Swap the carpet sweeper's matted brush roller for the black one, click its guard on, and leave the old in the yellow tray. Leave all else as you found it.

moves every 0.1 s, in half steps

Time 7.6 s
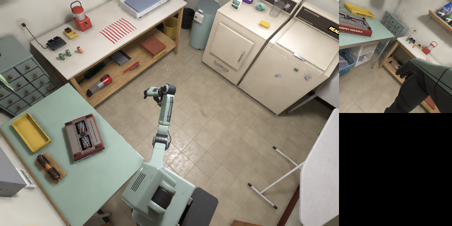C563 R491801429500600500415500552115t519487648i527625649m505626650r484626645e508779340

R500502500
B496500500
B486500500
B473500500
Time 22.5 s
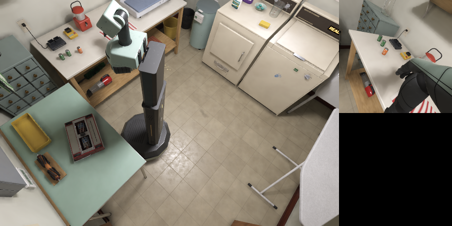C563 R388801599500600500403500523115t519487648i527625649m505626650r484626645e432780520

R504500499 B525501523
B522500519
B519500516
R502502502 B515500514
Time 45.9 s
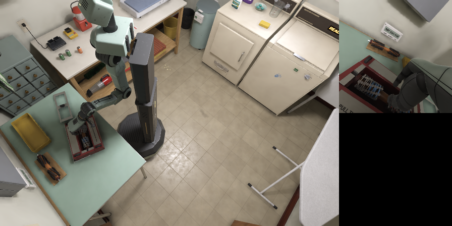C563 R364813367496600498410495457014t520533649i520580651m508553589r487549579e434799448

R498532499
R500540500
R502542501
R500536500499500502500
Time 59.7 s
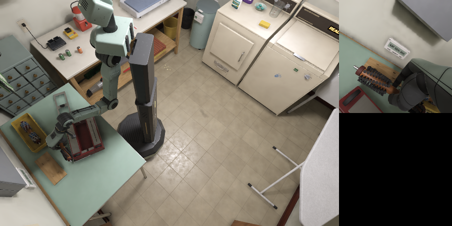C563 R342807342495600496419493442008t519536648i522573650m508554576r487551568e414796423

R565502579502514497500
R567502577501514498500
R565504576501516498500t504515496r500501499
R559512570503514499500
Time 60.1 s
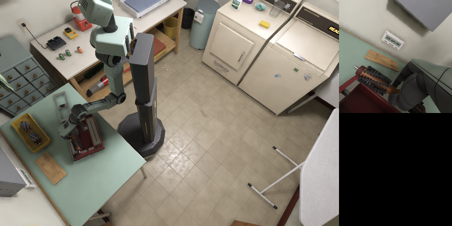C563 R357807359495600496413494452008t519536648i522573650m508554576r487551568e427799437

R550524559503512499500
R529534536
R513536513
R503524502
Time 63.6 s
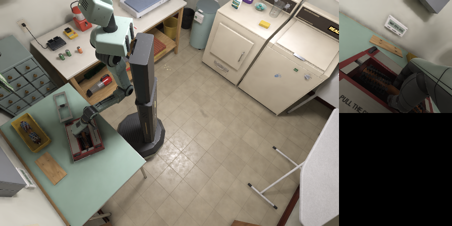C563 R364827367496600497410495456015t520532648i521579650m508554577r487551568e438798453

hold
Rt500497500
hold
Rt500497501
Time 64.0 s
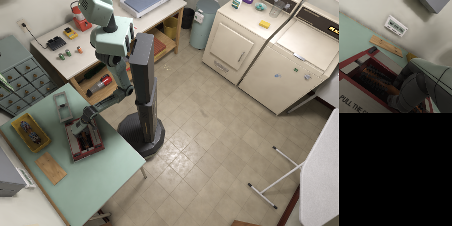C563 R364827367496600497410495456015t520532648i521579650m508554577r487551568e438798453

hold
R500494500
R500476500
R497452505t500499500m500499502r500500502
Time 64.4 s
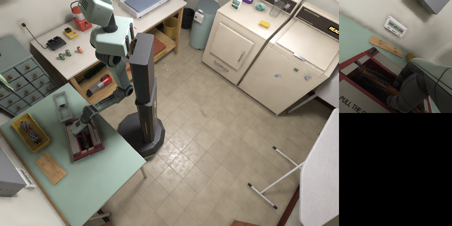C563 R364824367496600497410495456017t520530649i521579650m508554577r487551568e437799453

R488430514t500502500i500501501m500498505r500499506
R474430528t500501500i500503500m500500504r500499506
R453460550501500498500i499502500m500500509r500499507
R439486568t499500500m500500507r500499506
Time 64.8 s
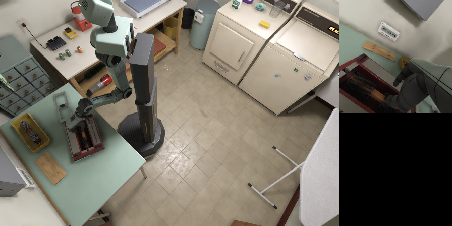C563 R358811374496600497411495455017t520531649i521581650m508552583r487550575e435799448

R435498574501502498500t499499500i499501500m500500506
R436502573503502499500
R435504574t500498500i500502500r500500501
R432504575503502499500t500499500i500500499m500500501
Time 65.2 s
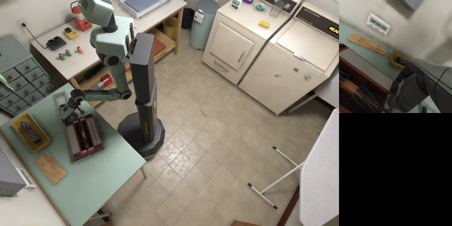C563 R344811391497600498410497456018t519530649i520583650m508552589r487549579e435799445

R431502577t500497500i500502500
R428504580503502499500t500499500i500501500
R427504582t500497500i499503500
R428504580503502499500t500499500i500501500
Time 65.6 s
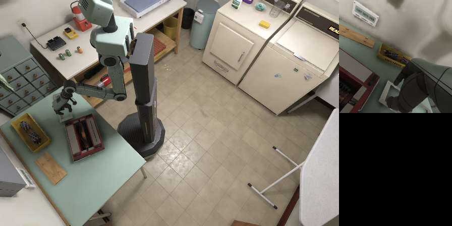C563 R328811408498600498410498457021t519528649i520584650m508552589r487549579e426799442

R430502581t500497500i499503500
R430504581503502499500t500499500i500501500
R433512576t500497500i500503500
R439520568503500499500
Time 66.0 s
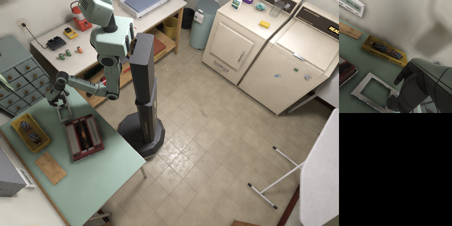C563 R312812426500600499410499457024t519526649i520587650m508552589r487549579e413798443

R460532546
R483538518
R498528503502502501500
R501512498
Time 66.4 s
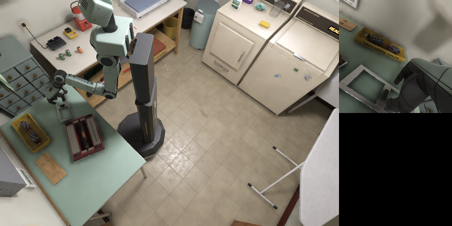C563 R307819433500600500409500458027t519524649i520588650m508552589r487549579e410797445

hold
R500502500500500500500
hold
R500512500
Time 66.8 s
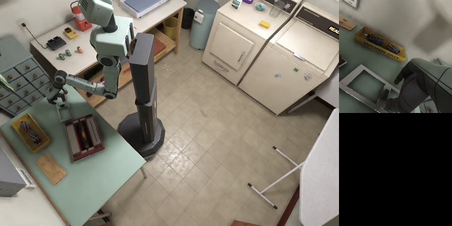C563 R307819433500600500409500458027t519524649i520588650m508552589r487549579e410797444

R498526499500498500500
R497536498
R497540498500498500500
R499536497
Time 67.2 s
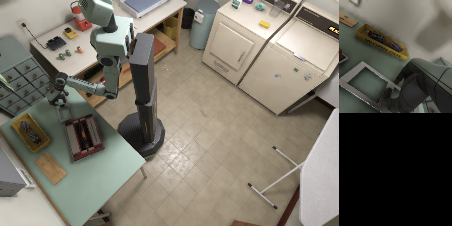C563 R306826432500600500410501456027t519524649i520588650m508552589r487549579e412797444

R501528498499498502500
R500522500
R500520500500500500500
R500514500
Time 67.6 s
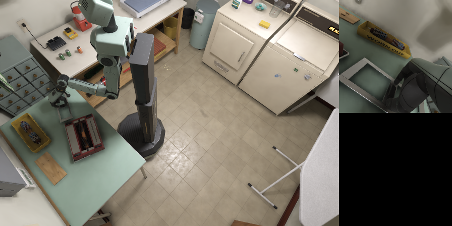C563 R306831432500600500410500456027t519524649i520588650m508552589r487549579e413798444

hold
Rt500502500
Rt500506500i500496500
hold
Rt500506500
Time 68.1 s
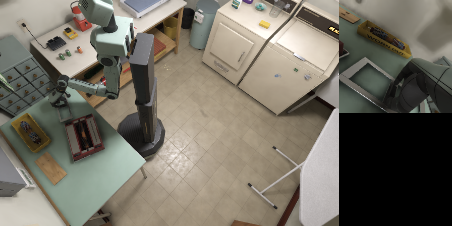C563 R306831432500600500410500456023t519527649i520587650m508552589r487549579e414798444

Rt500505500i500495500
Rt500505500
Rt500506500i500495500
Rt501506500i501494500
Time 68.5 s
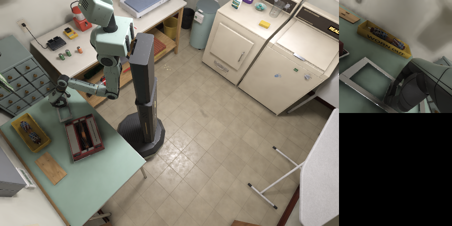C563 R306831432500600500410500456018t519531649i520584650m508552589r487549579e414798444

R500506500t500506500i501494500
Rt500503499i500497499
Rt501508498i501492498m500500498r500500499
Rt501513496i502488497m500499496r500500496
Rt501515496i502486497
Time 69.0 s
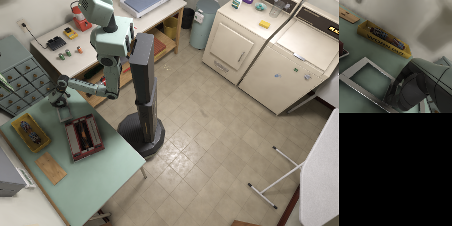C563 R306831432500600500410500456014t519534649i520582650m508552587r487549577e413798444

Rm500500496r500500496
Rm500500496r500500497
Rm500500496r500500497
Rm500500496r500501497
